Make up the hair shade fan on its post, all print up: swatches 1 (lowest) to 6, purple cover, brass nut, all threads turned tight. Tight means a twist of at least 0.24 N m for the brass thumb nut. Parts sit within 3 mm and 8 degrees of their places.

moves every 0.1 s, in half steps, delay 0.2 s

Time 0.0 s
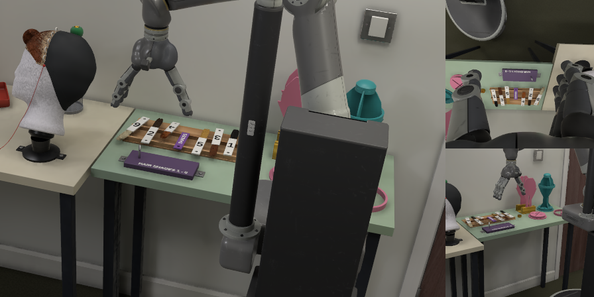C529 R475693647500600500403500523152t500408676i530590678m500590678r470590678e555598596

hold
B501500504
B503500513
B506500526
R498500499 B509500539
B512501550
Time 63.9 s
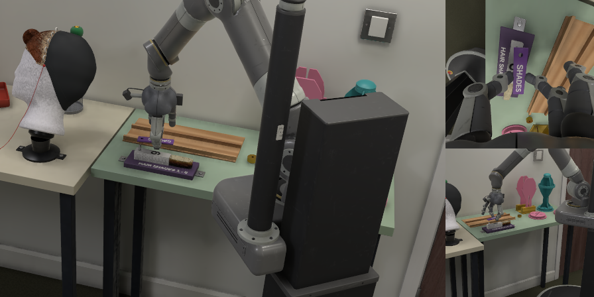C529 R477742685502600509510491599021t500476675i530595676m500520677r470595676e516609615

R499512497
R500512500
R500512500
R500512500500500500500
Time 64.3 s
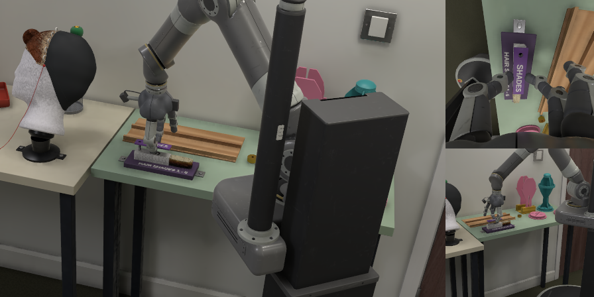C529 R476744683503600509520491597021t500476675i530595676m500520677r470594677e513610614

R502512501
hold
hold
hold
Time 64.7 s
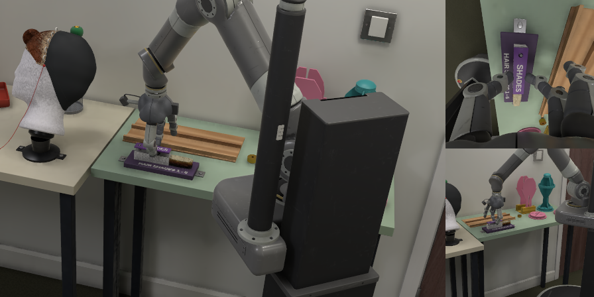C529 R476747683503600509520491597021t500476675i530595676m500520677r470594677e512611615

hold
R498502499
R498506499500502500500
R498508499
R500510500t500506499m500492498
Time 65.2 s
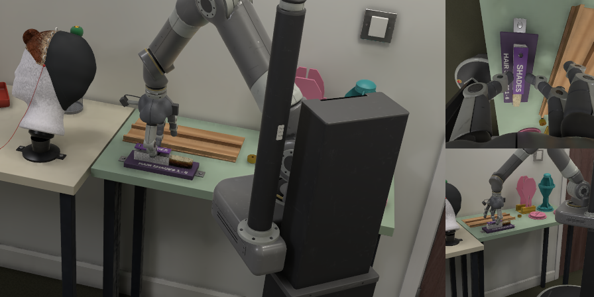C529 R475747683503600509521491597021t500476675i530595676m500520677r470594677e512612615

R500508500t500502499m500497499
R500504500t500499500m500501500
R500502500t500498500m500502500
Rt500497500m500503500
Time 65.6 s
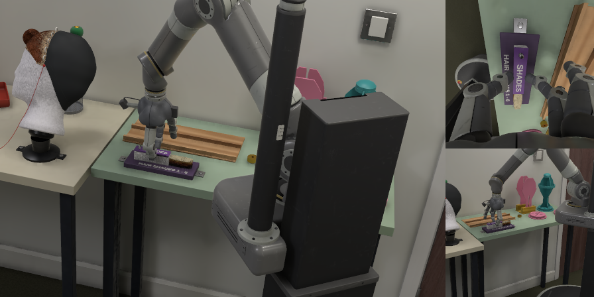C529 R475749683503600509521491597022t500476676i530595676m500521678r470594677e511612616

Rt500497500
Ri500502499m500502500r500502499
R502498501t500499500i500515492m500502500r500516491
R502490501i500520489m500502500r500522487
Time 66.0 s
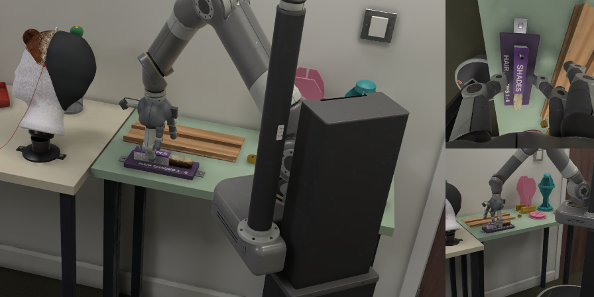C529 R475749683503600509521491597027t500473676i530595676m500523678r470594677e511612616

R503480499t500496500i500520488m500505500r500522486
R506468501500496500500t500495500i500515489m500506500r500514490
R514464503500490500500i500510492r500509493
R537474507497478501500i500507494r500505495
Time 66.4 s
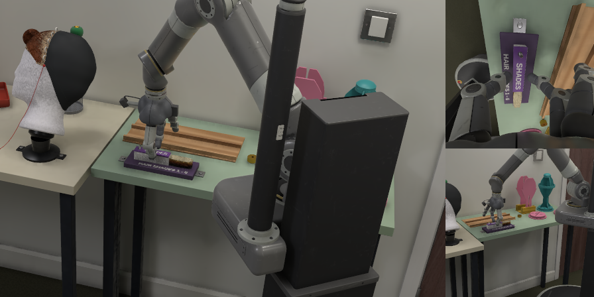C529 R476746683503600509521490597033t500470676i530616665m500527678r470617663e513610614

R559490512497464501500r500503497
R576498519497452501500r500502498
R587500520496446498500
R590500521496442498500
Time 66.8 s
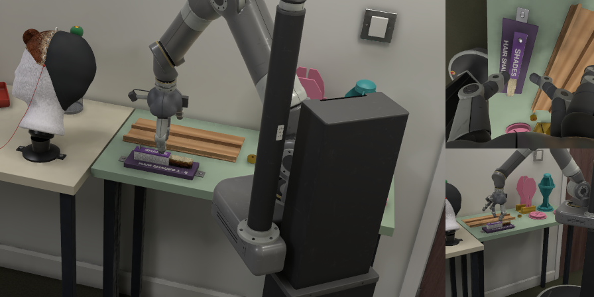C529 R483742685501600509504491600040t500467676i530624658m500531678r470623658e520607616

R593502521496442500500
R593500521496442498500
R593500521496442498500
R591502520496442498500
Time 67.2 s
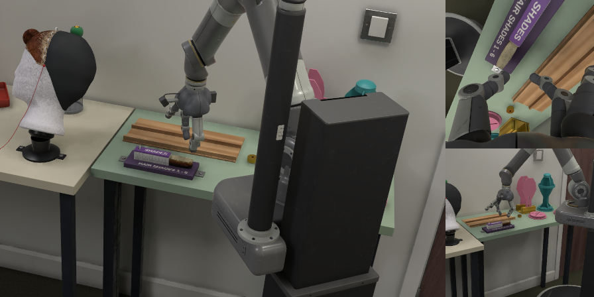C529 R506742690498600505456494590040t500467676i530624658m500531678r470625657e536602623

R592502522497442496500
R592500522497440496500
R591500520497442496500e534502517
R588504520497444496500
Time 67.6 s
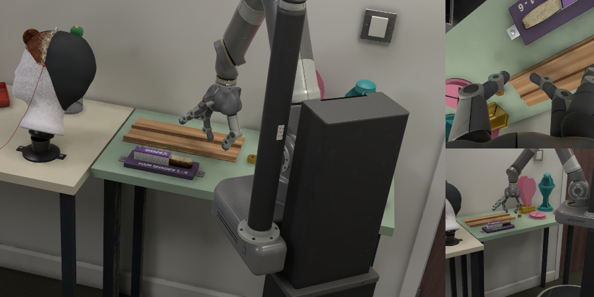C529 R526742695498600502421497561040t500467676i530624657m500531678r470625657e547602627

R580510519499448497500
R564522515499458497500
R543534508499472497500
R521534506501486498500
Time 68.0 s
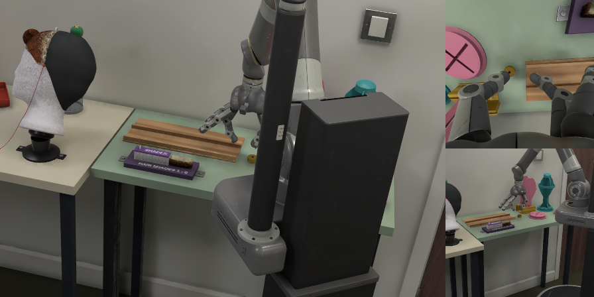C529 R545744699499600500403499524040t500467676i530624657m500531678r470625657e554603632

R508524502
R501510498501500498500
hold
hold
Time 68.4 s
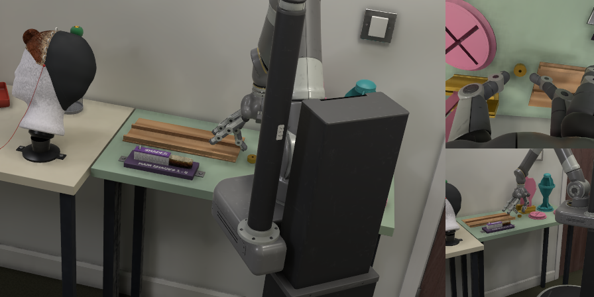C529 R549750700500600500401500514040t500467676i530624657m500531678r470625657e555605636

R500500500
R500502500
R500506500
R500512500
R502524501
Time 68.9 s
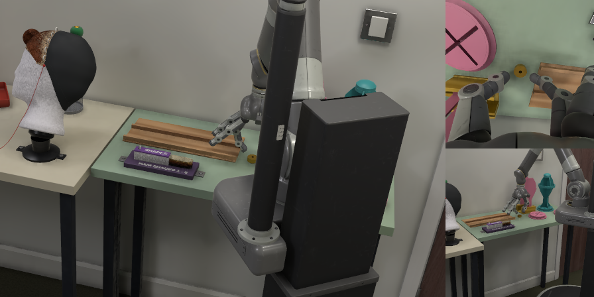C529 R549751700500600500401500514040t500467676i530624657m500531678r470625657e554606637

R500530500
R499526502
R500516500t500504500m500496500
R500508500t500505500m500495500
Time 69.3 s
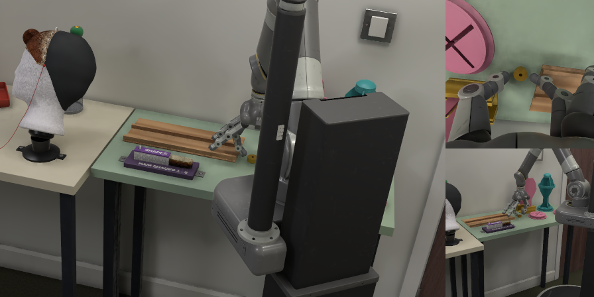C529 R549756700500600500401500514040t500467676i530624657m500531678r470625657e554608641

R498502499m500495500
R497500501t500505500m500495500
Rt500505500m500495500
Rt500501500m500499500
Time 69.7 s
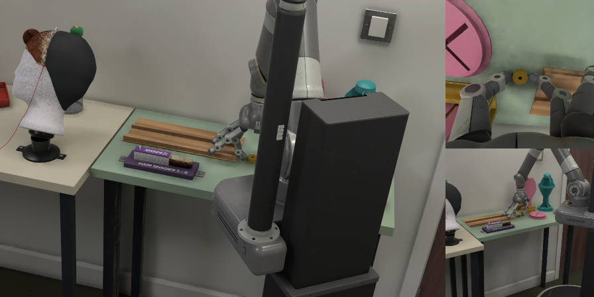C529 R549758700500600500401500514031t500471676i530624657m500526678r470625657e554609641

Rt500504499i500499501m500493498r500498502
R500498500t500508497i500495504m500486495r500494505
R500490500t500511496i500493506m500482493r500493506
R500478500i500493506m500483494r500492506
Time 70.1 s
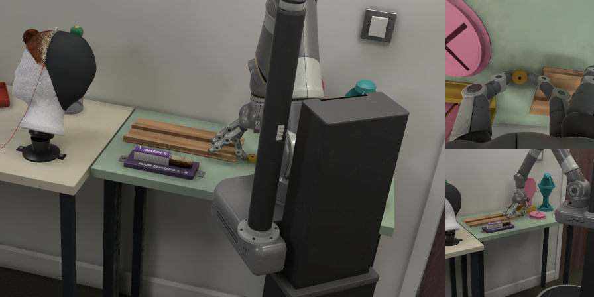C529 R549757700500600500401500514028t500473676i530623659m500524678r470623659e554609641

R501458498t500512496i500492506m500482494r500492506
R496442498500498500500i500492506r500492506
R481438497500490500500i500492506r500492505
R460444495500480500500i500492505r500492505
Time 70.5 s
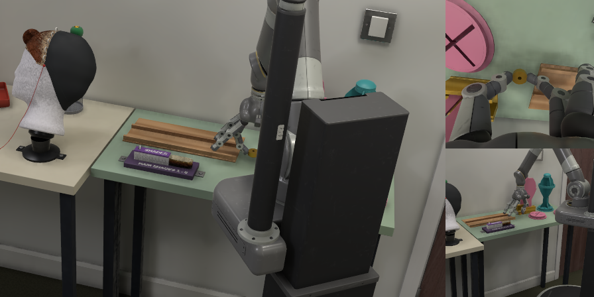C529 R549749700500600500401500514026t500474675i530613667m500524678r470613666e555605635

R433462490498466499500i500495503r500492505
R409480485498454499500r500492505
R395490482500448500500i500496502r500492504
R388494481500444500500
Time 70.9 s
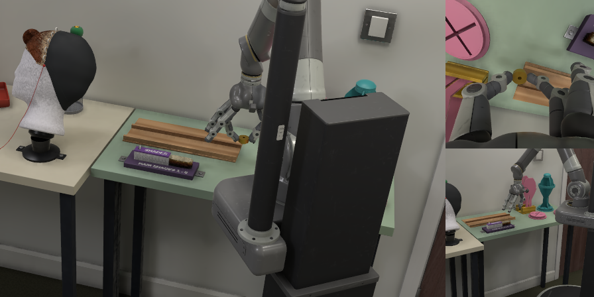C529 R535740697500600500401500489026t500474675i530606671m500524678r470603672e552602629

R386498482500444500500i500495503r500495502
R386498482499444502500i500496502r500496502
R386498482499442502500
R387496480500442500500
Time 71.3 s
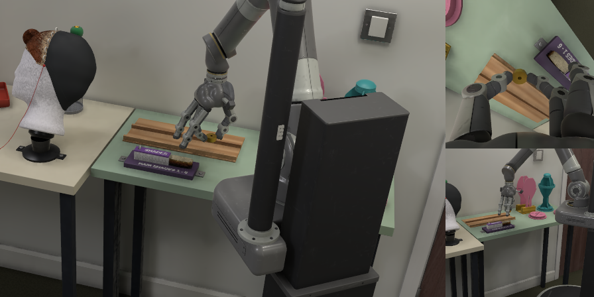C529 R512739694501600500412501452026t500474675i530602674m500524678r470597675e547603629

R387498480500444500500i500498501e458518512
R387498483499446502500e457522514
R396498483499448502500
R406498486501452503500
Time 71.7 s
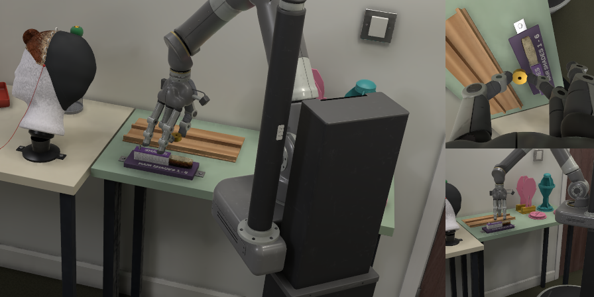C529 R484739689501600500446500416026t500474675i530598675m500524678r470594676e537608633

R421502487501462503500
R442506491500472500500
R464510495500482500500
R484512496501490503500
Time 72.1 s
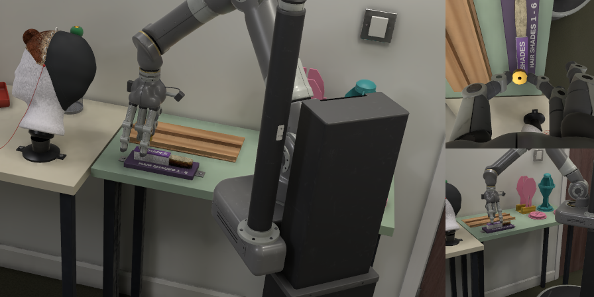C529 R466739686501600500474500403026t500474675i530598675m500524678r470594677e529613637

R494506499501496503500
hold
R500500500
hold
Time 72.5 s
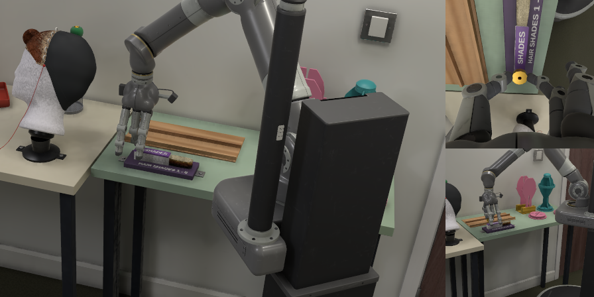C529 R464741686500600500478500402026t500474675i530598675m500524678r470594677e528614638

hold
R502502501
R502506501
R502508501
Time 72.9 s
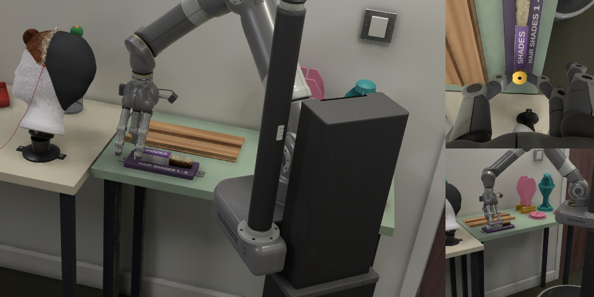C529 R464741686500600500478500402026t500474675i530598675m500524678r470594677e528614638

R502510501
R503512499
R501510498
R500506500
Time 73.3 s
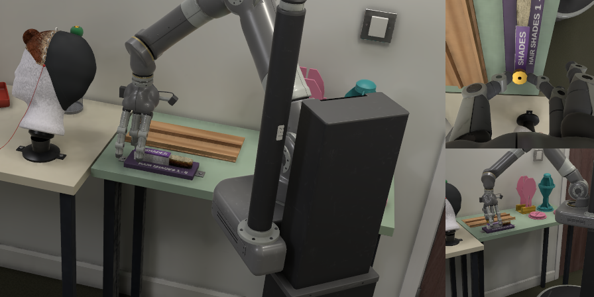C529 R464743686500600500478500402026t500474675i530598675m500524678r470594677e528615638

R500502500500504500500
R500500500500522500500
R500498500500544500500
R500500500500572500500
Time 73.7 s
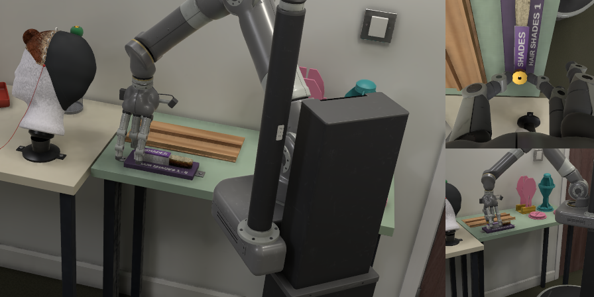C529 R464745686500600500471500404026t500474675i530598675m500524678r470594677e527615638

R500500500500592500500
R500498500500598500500
R500500500500600500500
R502500501500600500500
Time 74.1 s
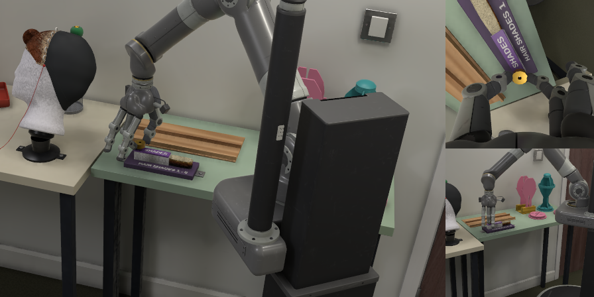C529 R464745686500600500419500441026t500474675i530598675m500524678r470594677e523615635

R502498501500600500500
R500500500501600498500e472500472
R502500501501600498500
R500500500500600500500
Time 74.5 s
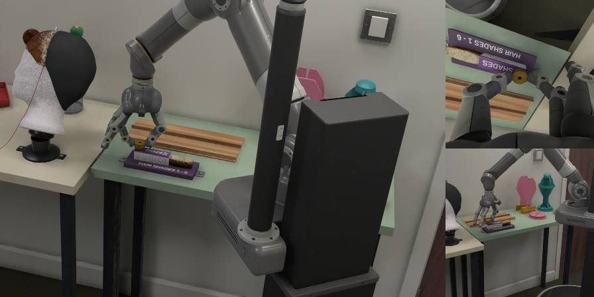C529 R464745686500600500401500515026t500474675i530598675m500524678r470594677e518614629

R500500500500600500500
R503500499500600500500
R503500499500600500500
R500500500500600500500
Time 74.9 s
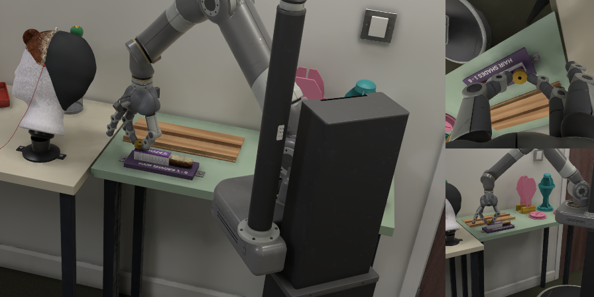C529 R464745686500600500441500581026t500474675i530598675m500524678r470594677e513615624

R500500500500598500500e472508472
R501498498500580500500
R501500498500556500500
R502500501500530500500
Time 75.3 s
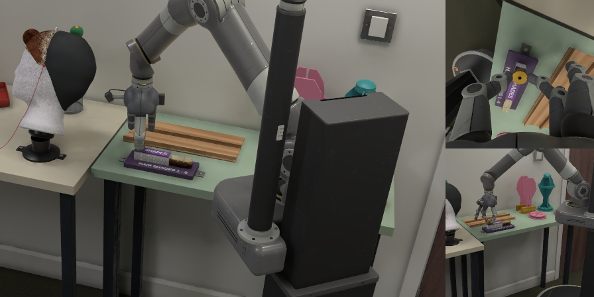C529 R464745686500600500508500600026t500474675i530598675m500524678r470594677e507616619

hold
hold
R501500498500500500500t500508498i500499500m500487496
Rt500503499m500495499
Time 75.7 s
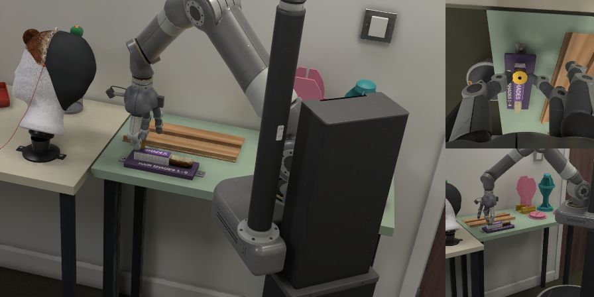C529 R464745686500600500522500598026t500474675i530597676m500524678r470594677e506617618

Rt500499500i500501500m500501500
Rt500498500i500501500m500502500
R502500501t500497500m500503500
Rt500497500
R500500500t500497500
Ri500510494m500502500r500511494
R499498497i500515491r500517491
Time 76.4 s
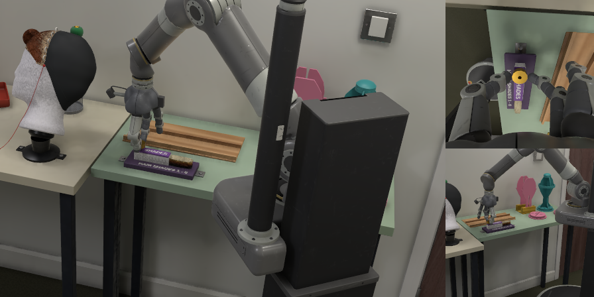C529 R464745686500600500522500598034t500471676i530598675m500528678r470594677e506617618

R505498482t500499500i500516490r500517490
R510498467i500515489r500516489
R528496463i500511491r500513490
R540498474m500494499
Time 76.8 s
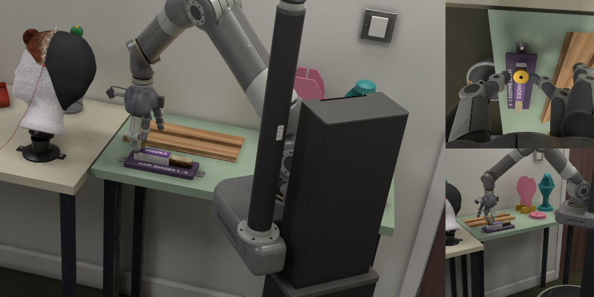C529 R465744683500600500522500598040t500469676i530613666m500533679r470611667e508615616

R527500523i500504497m500492498r500505496
R502502571i500502498m500497499r500503498
R469504565i500502499r500503498
R446502535m500501500
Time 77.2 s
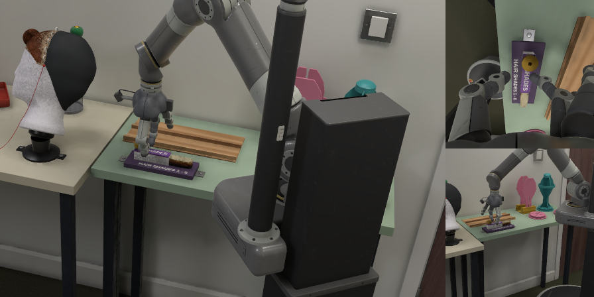C529 R471744684500600500522500598037t500469676i530623658m500529678r470622659e509615619

R436498533i500504496
R447502534t500510498
R475500483t500510498
R498498425t500505499i500503497
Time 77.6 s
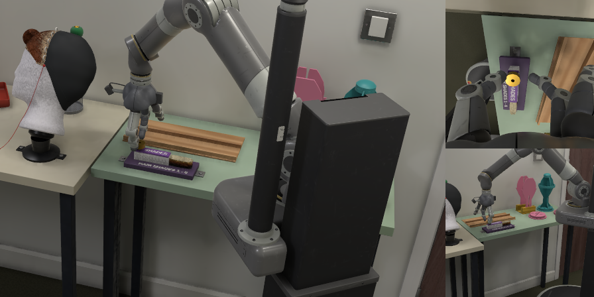C529 R460744692500600499522500598042t500463677i530622660m500529678r470625657e503622623

R528498424t500501500
R552500459t500499500
R565502475t500498501i500503497m500494499
R556498479m500487499
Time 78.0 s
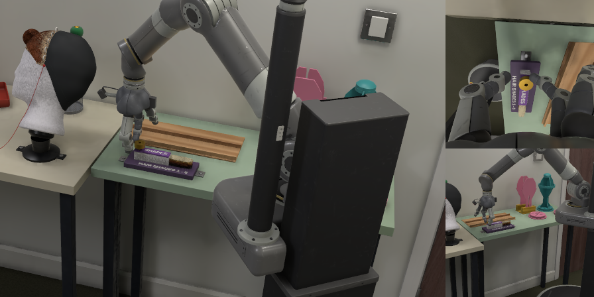C529 R460744682500600501521499598042t500470675i530621660m500535679r470624657e506617616

R528500524m500488498
R501502572i500503497m500496499
R473504570m500501500
R450502540i500503497
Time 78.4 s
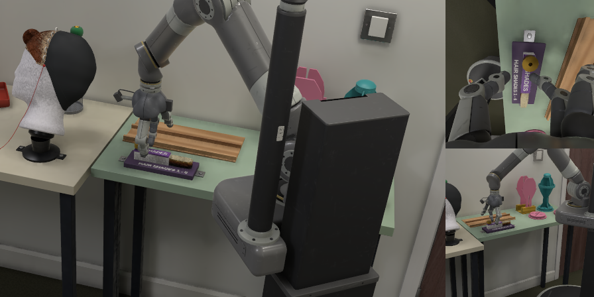C529 R470744684500600500522500598036t500468676i530619662m500527678r470624657e510615619

R438498533t500506499i500503497
R446502531t500511498i500507494
R474502480t500512497e484502478
R498498425t500506499i500508493
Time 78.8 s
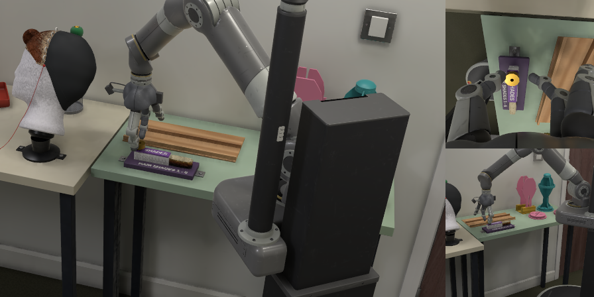C529 R460744692500600499522501598043t500463677i530617663m500529678r470624657e503622623

R527496426t500501500i500503497
R552498459t500498501
R565502475
R557500477m500488498
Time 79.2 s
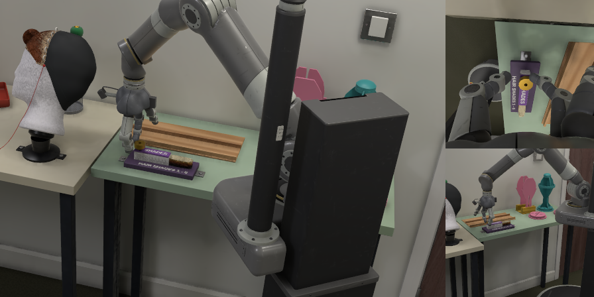C529 R460744682500600501522499598041t500470675i530625657m500535679r470624657e505617616

R527500523t500499500m500489498
R501502572m500496500
R473506570m500501500
R450502540
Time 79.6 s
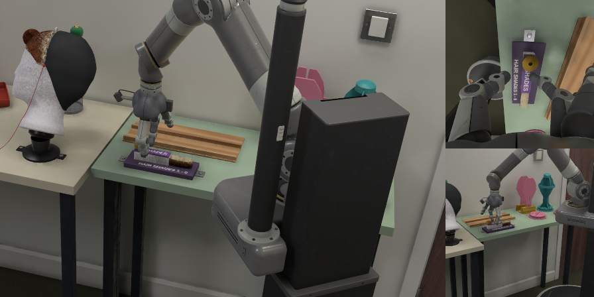C529 R470744684500600500522500598036t500469676i530625657m500528678r470624657e509615618

R435498534t500505499
R444504530t500511498
R474502480t500511498
R498498425t500505499
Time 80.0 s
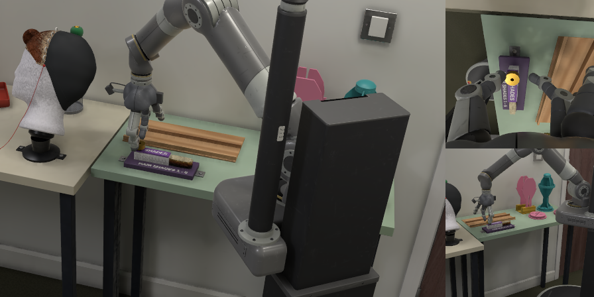C529 R460745693500600499522501598043t500463677i530625657m500529678r470624657e503622623

R527496426t500501500
R552498459t500499500
R565502475m500494499
R557498477m500487498
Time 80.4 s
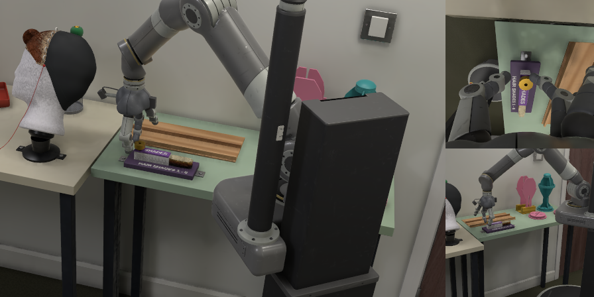C529 R461744682500600501521499598046t500470675i530625657m500539679r470624657e507615616

R528500524m500488498
R501502572m500496499
R473506571m500501500
R450502542
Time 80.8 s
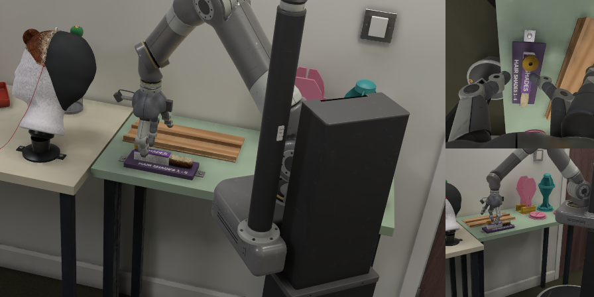C529 R470744684500600500522500598035t500469675i530625657m500527677r470624657e509615619

R438498533
R446504531t500511499
R472502481t500513499
R498498425t500507499
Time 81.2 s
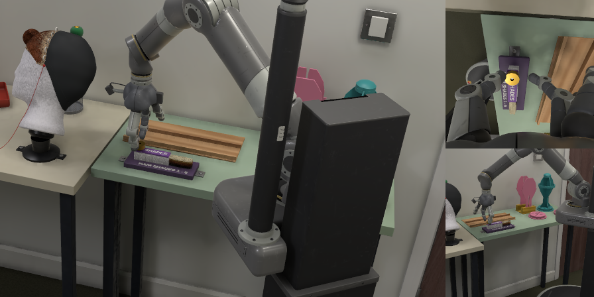C529 R460745692500600499522501598043t500462677i530625657m500529678r470624657e503622623

R527496426t500501500e518460451
R550500458
R566504473t500498500
R574502479m500489499
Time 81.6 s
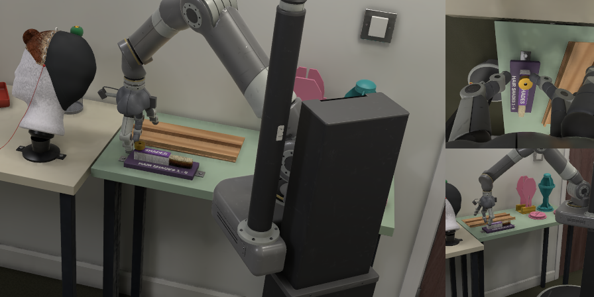C529 R459744682499600501521499598039t500471676i530625656m500533679r470624657e505617616

R546502519m500484498
R502502571m500493499
R469506569m500499500
R450502540m500502500
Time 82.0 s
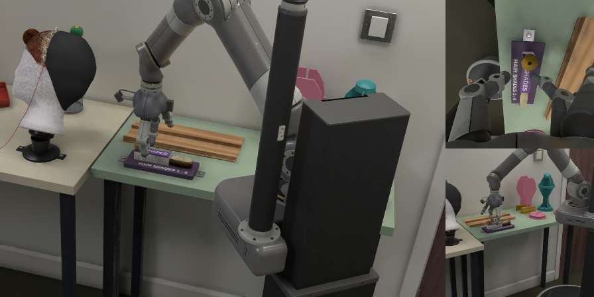C529 R471744684500600500522500598036t500469676i530625657m500528678r470624657e509615618

R434496533
R417500530t500509499
R437502488t500516498
R491504430t500512498
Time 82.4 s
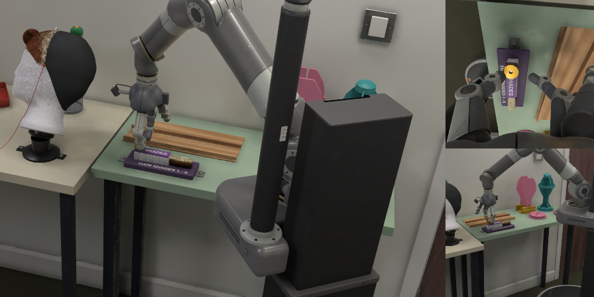C529 R463744691501600498520501598050t500456677i530625656m500529678r470624657e503622623

R534494430t500503499
R555496458t500499500
R566504476
R579504477m500491499
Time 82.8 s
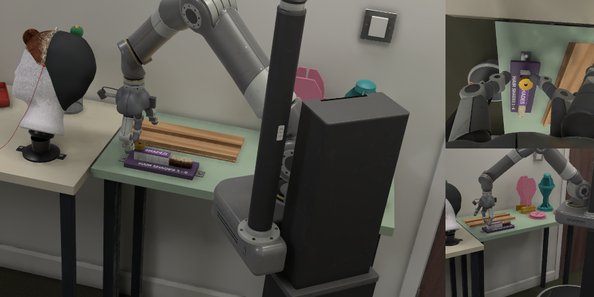C529 R459744682499600501521499598039t500470675i530625656m500533679r470624657e505617616

R555508506m500486498
R486508540m500483498
R459508540m500496499
Rm500501500
